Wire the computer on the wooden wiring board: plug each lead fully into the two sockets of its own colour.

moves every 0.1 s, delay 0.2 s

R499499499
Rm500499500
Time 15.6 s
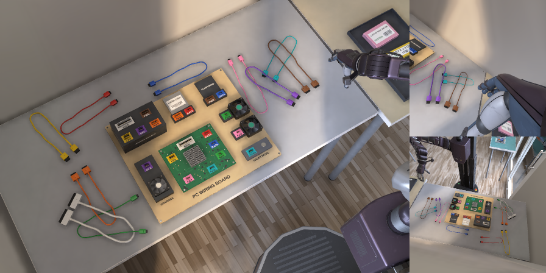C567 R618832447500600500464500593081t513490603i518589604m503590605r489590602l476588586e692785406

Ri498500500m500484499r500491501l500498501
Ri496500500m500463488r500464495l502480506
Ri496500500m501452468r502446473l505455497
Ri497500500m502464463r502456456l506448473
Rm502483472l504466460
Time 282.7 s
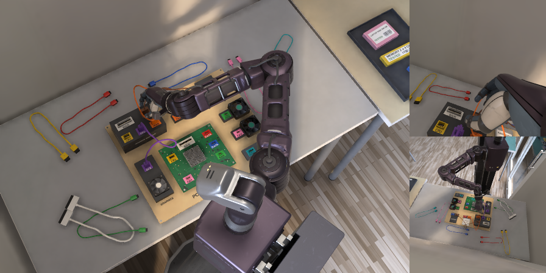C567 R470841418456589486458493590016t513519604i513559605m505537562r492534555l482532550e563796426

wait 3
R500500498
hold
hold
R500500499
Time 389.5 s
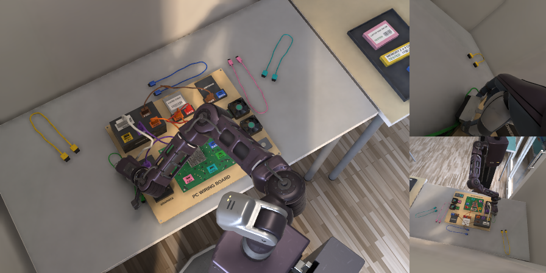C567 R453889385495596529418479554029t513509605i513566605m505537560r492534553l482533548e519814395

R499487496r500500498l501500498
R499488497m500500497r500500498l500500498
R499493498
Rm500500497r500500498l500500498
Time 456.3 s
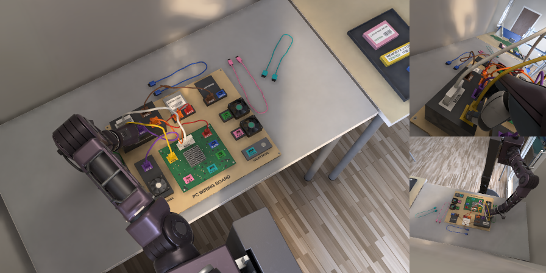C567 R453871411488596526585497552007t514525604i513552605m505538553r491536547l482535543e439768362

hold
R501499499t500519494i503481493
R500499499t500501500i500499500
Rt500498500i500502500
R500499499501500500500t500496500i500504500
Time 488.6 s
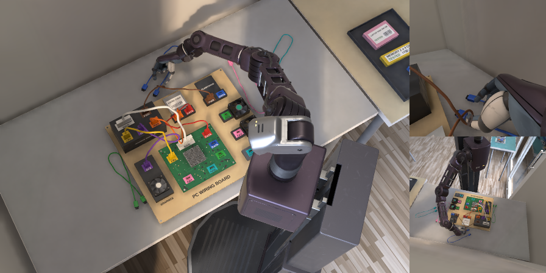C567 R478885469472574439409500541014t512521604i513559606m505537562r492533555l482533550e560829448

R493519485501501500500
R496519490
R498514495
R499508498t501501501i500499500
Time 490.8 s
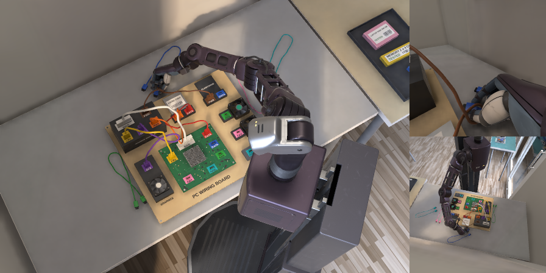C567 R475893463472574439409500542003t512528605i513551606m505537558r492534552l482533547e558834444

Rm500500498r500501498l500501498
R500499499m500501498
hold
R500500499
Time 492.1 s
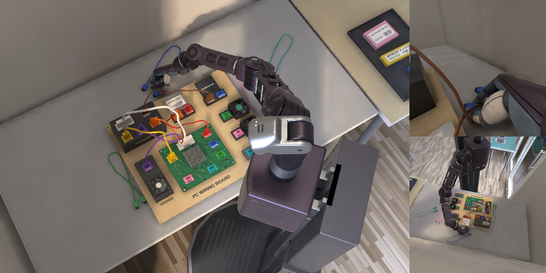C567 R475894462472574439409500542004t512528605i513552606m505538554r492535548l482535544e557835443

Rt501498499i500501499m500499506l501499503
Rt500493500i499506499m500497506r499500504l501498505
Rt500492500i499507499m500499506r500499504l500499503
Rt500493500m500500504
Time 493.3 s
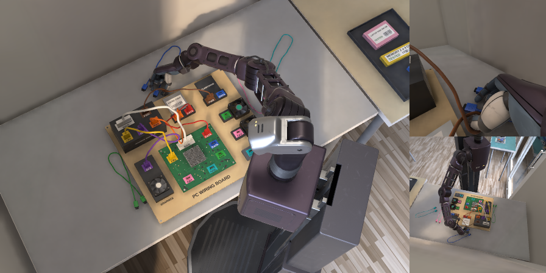C567 R476893463472574440409500542015t513520604i513559605m505537562r492534554l482533550e558834444

R519485511
R519485512
R517487511
R510492506
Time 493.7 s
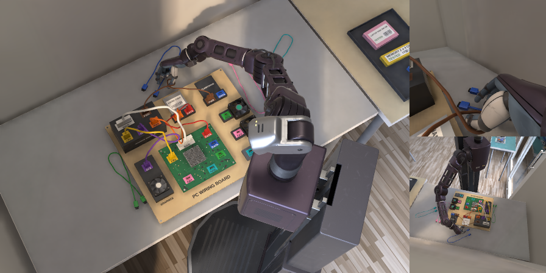C567 R482888467472574440409500542015t513520605i513559605m505537562r492534555l482532550e564830448

R504496501
hold
hold
R499493498t499499500
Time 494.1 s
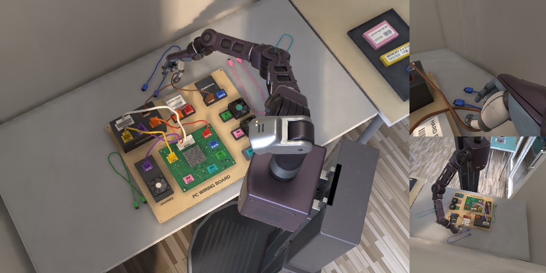C567 R487884470472574439409500542015t513521605i513559605m505537562r492534555l482532550e568827449

R497485498
R496478498
R496473497
R495471498
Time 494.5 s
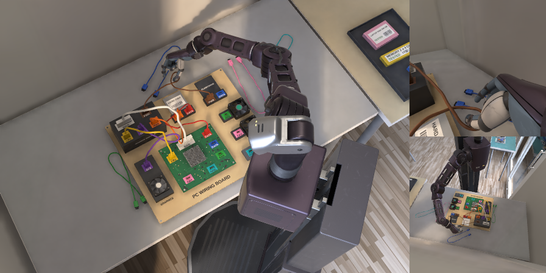C567 R486881470472574440409500542015t512520605i513559605m505537562r492534555l482532550e569826450

R495473499
R497482500
hold
hold
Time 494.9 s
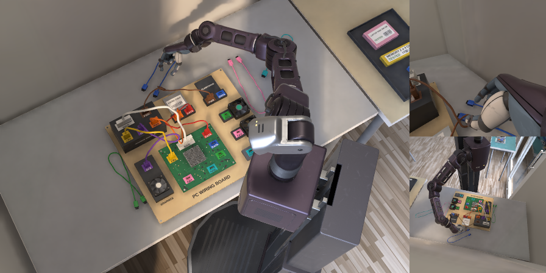C567 R484869470472575440409500542015t512520605i513559605m505537562r492534555l482532550e572819454

hold
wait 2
R499500498
hold
hold
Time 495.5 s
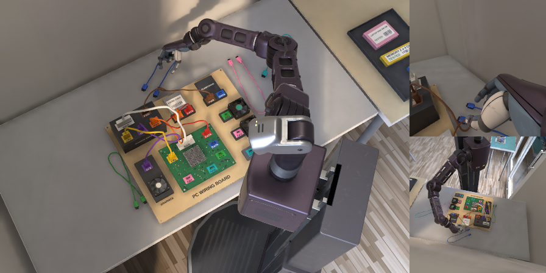C567 R484869470472574439409500542015t512520605i513559605m505537562r492534555l482532550e572819454

hold
R493504502t500504500i500497500
R485509506t501508499i501493499m500500498r500500499l501501499
R477515508501501499500t500503500i500498500m500499500r500499500l501500500
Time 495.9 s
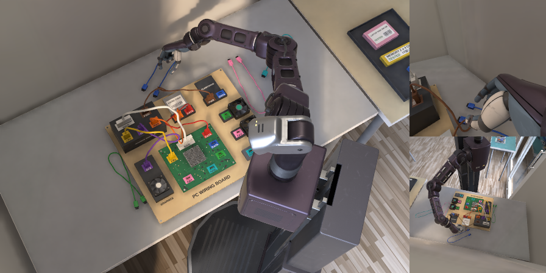C567 R484869470472574439409500542015t512520605i513559605m505537562r492534555l482532550e570820453

R474520508t500498500i499502500m500500501
R474525505502500499500m500500501r500500501
R477526502502500499500i500502500
R483523500
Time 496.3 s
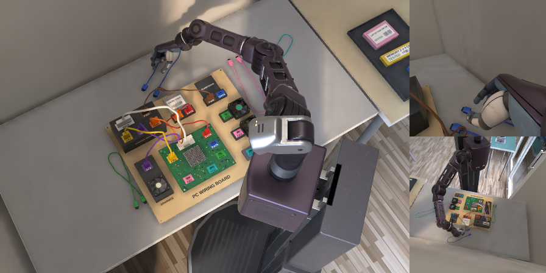C567 R474876474472575440410500543011t512523604i513557605m505536562r492534555l482533550e554826449

R489516500
R495508499
R499502499
hold
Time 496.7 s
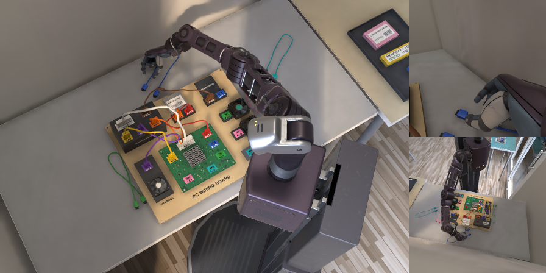C567 R468885474473576441409501542014t512521604i513557605m505537562r492534555l482533550e542827445

hold
hold
hold
hold
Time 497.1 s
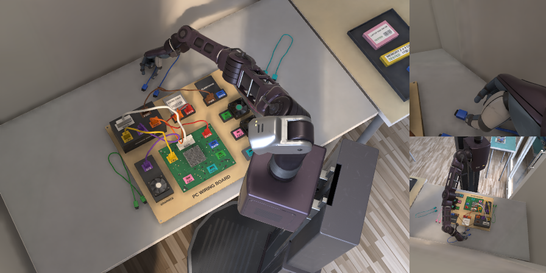C567 R467885474473576441410500543014t512521604i513557605m505537562r492534555l482533550e540827445

R501498499
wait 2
R501499498
hold
R499501495
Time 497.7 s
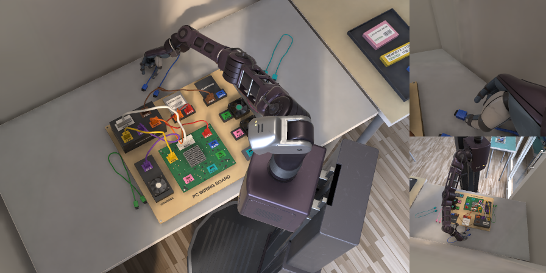C567 R468885474473576441410500543014t512521604i513557605m505537562r492534555l482533550e541827445

R496505490
R494511485
R493517484
R495519487
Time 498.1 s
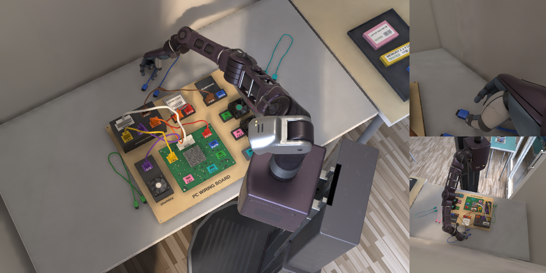C567 R467886473473576441410501543014t512521604i513557605m505537562r492534555l482533550e542828444

R497517492
R499511496
hold
hold
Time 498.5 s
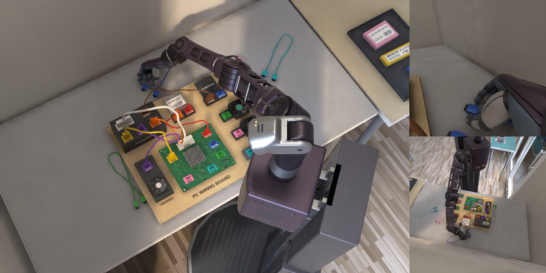C567 R465894468472576441410500543014t512521604i513557605m505537562r492534555l482533550e533830440

hold
Rt499505500i500496500
hold
hold
Rt499505500i500496500
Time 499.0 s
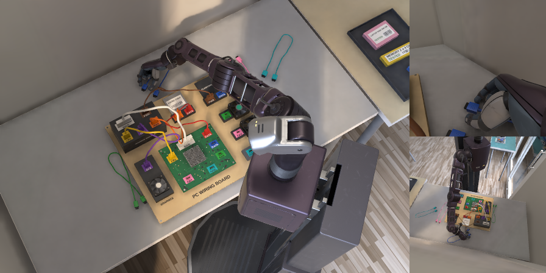C567 R465895468473576441410500543013t513521604i513557605m505537562r492534555l482533550e532829439

Rt499505500i500496500
Rt499505500i500496500
Rt499501500i500498500
Rt499507498i500493498r500500499
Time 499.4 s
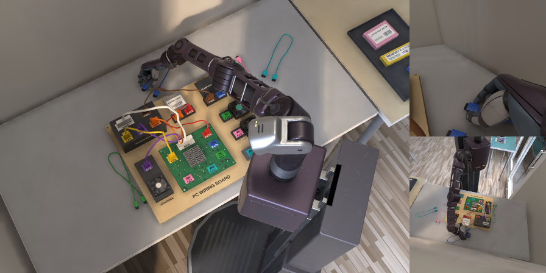C567 R464895468472576441410500543006t514526605i513553606m505537562r492534555l482533550e532829439

Rt500513495i502487495m500500497r500500497l500500498
Rt501518493i503483493
Ri503484494
Rm500500497r500500498l501500498
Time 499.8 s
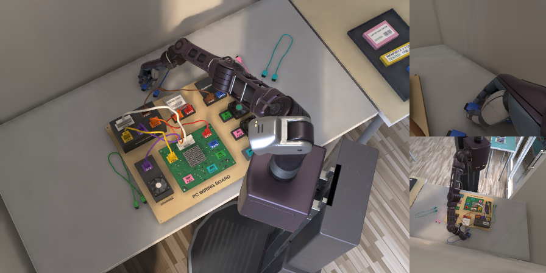C567 R464895468473576441410500543004t514528604i513551605m505537560r492534553l482533548e532829439

Rt500517494r500500498
Rm500500497r500500498l501500498
hold
R501499499i502484494m500500497r500500498l500500498
R501496500
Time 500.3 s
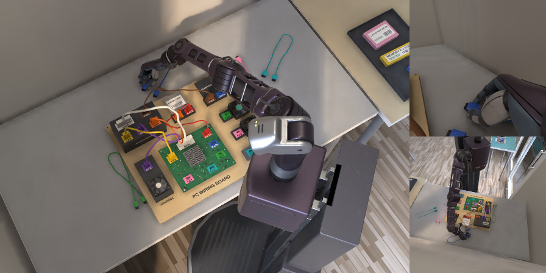C567 R465895468473576441410500543003t514528604i514551605m505537557r492534551l483533546e533829439

R502492500t500514495i502486495m500500498r499500498
R504487500t500509497i501491497m500501498r499501498l500501499e526502511
R506485501t500507498i501493498
R504489500
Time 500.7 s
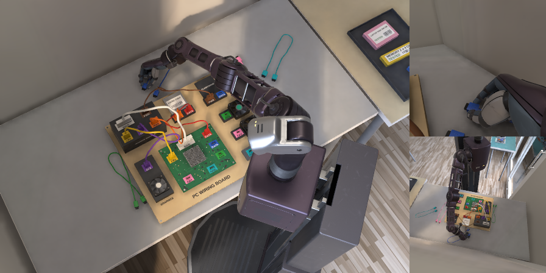C567 R465894468473576441410501543003t513528604i513551605m505537554r492534549l483533545e536830440

Rt501508498r500501500l500501500
Rm500500501
hold
R501497499
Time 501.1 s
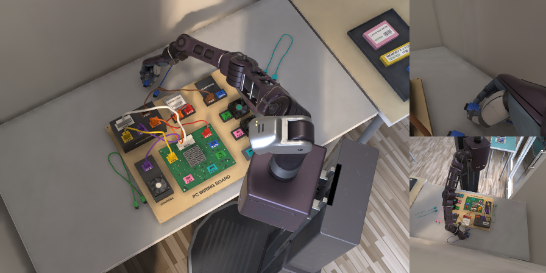C567 R466890469473576441410501543005t513527604i513552605m505538553r491535548l482534544e543830444

R501487501502499500500
R503475503505498500500
R508465504510496501500
R515461504515493501500
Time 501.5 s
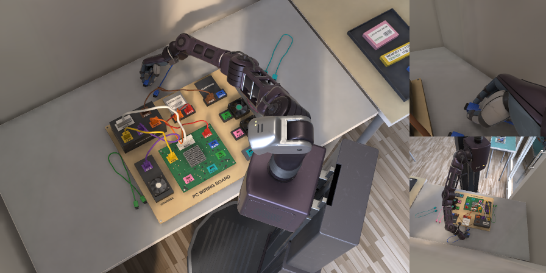C567 R466886469473577442409500542005t513527605i513552605m506538554r492535548l482534544e547828446

R521464503518492501500t501510497i502491497r500501499l500500499
R526469502519491501500t501512497i502489497m500500499
R528475501519491501500t501513496i502488496l500501499e537470514
R529478501520491501500t501515495i502486495
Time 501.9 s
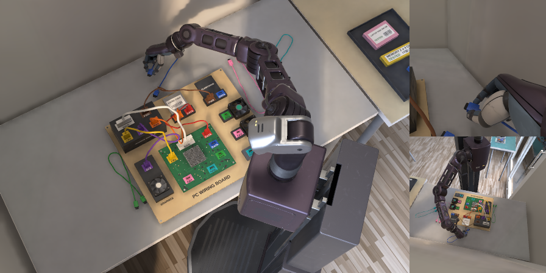C567 R472874472476587456406492534005t513527605i513552605m506538554r492535548l482534544e560822453

R530482500520491501500t501516494i502484494
R531485499519490501500i502483494
R531488497519490501500
R530490496519491501500
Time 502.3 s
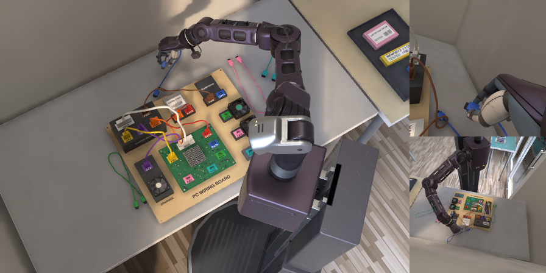C567 R484865474479596480403483518004t514528604i513552605m506538553r492536547l482535543e575808457

R529493495519491501500
R529495493519491501500
R529497492519491501500
R529499492519492501500e512473496
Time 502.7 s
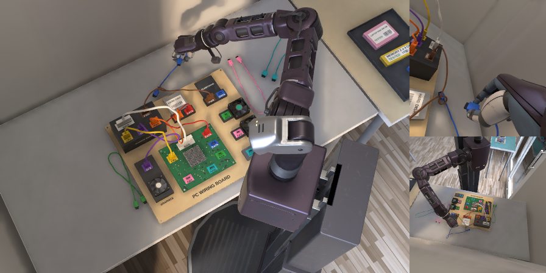C567 R499861474478597507402478497003t514528604i513552605m506538553r492536547l482535543e585785459

R529500490519491501500e509478495
R529502488520491501500e506479495
R528504485520491501500
R528505484519491501500t501511497i502488496r500500499
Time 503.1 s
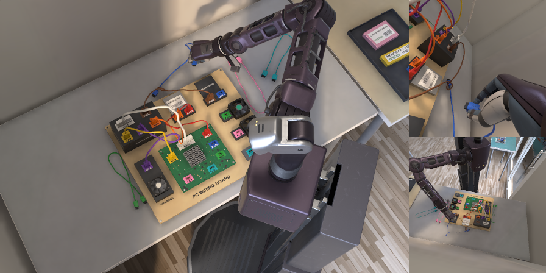C567 R510860472475593528404479481003t514528604i513551605m506538553r492536547l482535543e588776457

R528507482519491501500t501509497i502490496
R529511481520491501500t501508498i502491497
R527518480520491500500t500508498i501493498
R524525480518492500500i501492498r500500501
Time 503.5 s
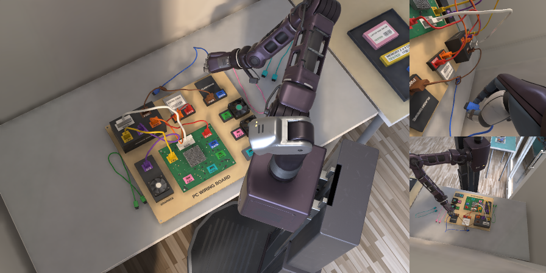C567 R522862466468581549408485464004t514528605i513551605m506538553r492536547l482535543e589770456

R516533484514494501500m500500501
R508537489509496501500l500499501
R502534493505498500500t501508498
R500525496
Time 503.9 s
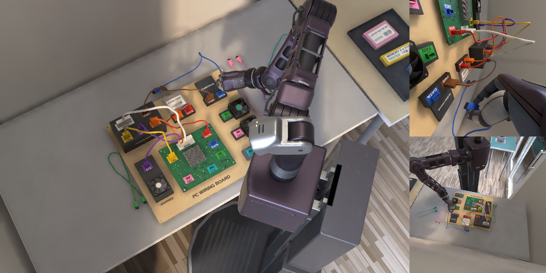C567 R532873459460565565413496451004t513528605i513552605m506538553r492536547l482535543e589784458

R499513498
hold
hold
hold
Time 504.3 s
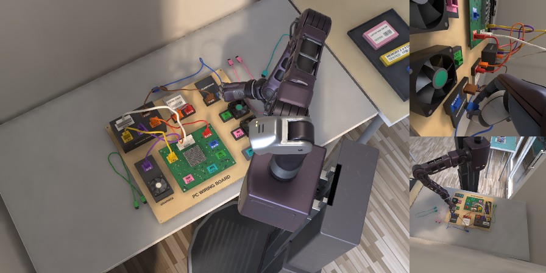C567 R532882458459563566414497449004t514528605i513552605m506538554r492536548l481534544e589792457

hold
R499500499
R498501500
hold
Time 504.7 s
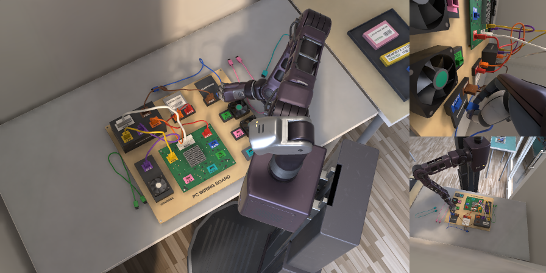C567 R532882458459563566414497450004t514528605i513552605m506538554r492536548l481534544e589791457

hold
hold
hold
hold
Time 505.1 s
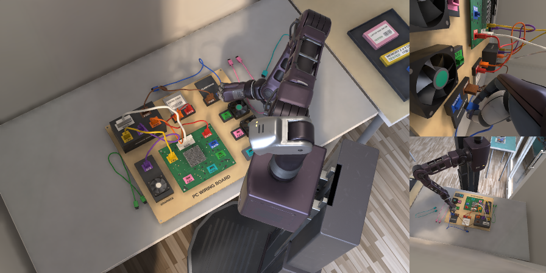C567 R532882458459563566414497450004t514528605i513552605m506538554r492536548l481534544e589792457

R500500499502500501500
R500501498505500502500
R500502498507500504500
R500503498508500505500
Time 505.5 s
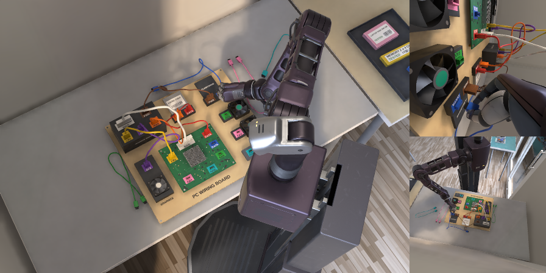C567 R532882458459561567414497449004t514528605i513552605m506538554r492536548l481534544e589793457

R500503498507500504500
R500503499506500502500
hold
R499500499501500501500
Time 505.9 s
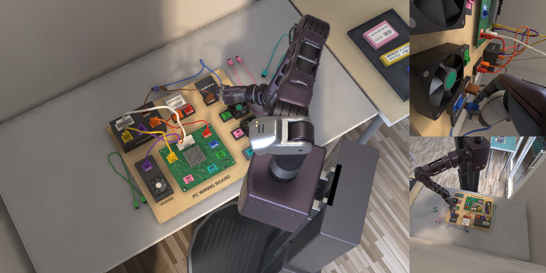C567 R532883458456553572414497449004t514528605i513552605m506538554r492536548l481534544e589797457

hold
hold
R499501500500500499500
R499502500499499498500
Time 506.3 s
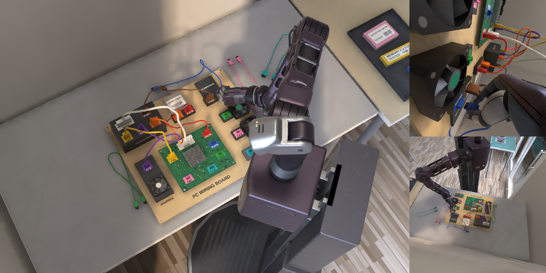C567 R532884458455550574414497449004t514528605i513552605m506538554r492536548l481534544e589799456

R499505499
R499507499500500499500
R499506499
hold
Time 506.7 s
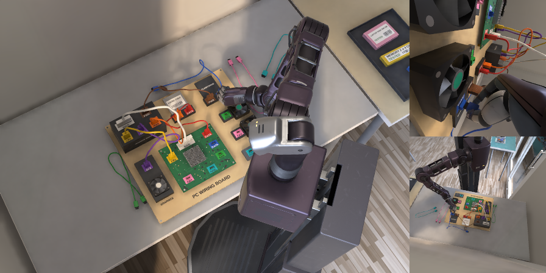C567 R532885458455552573414498448004t514528605i513552605m506538554r492536548l481534544e589799456

hold
hold
hold
R500500499t501506498i501494498
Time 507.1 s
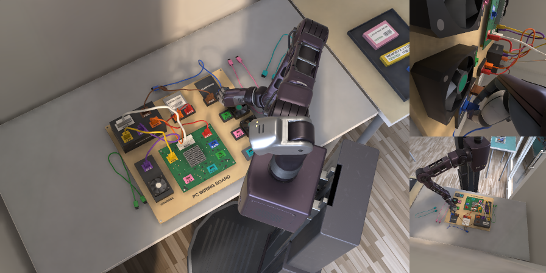C567 R532886458456552573414499449005t513527605i513552605m506538554r492536548l481534544e589800456

R500499499t500502499i500498499
Rt500499500i500501500
R499499499t500497500i500503500
R499495499497500498500t500495500i500505500
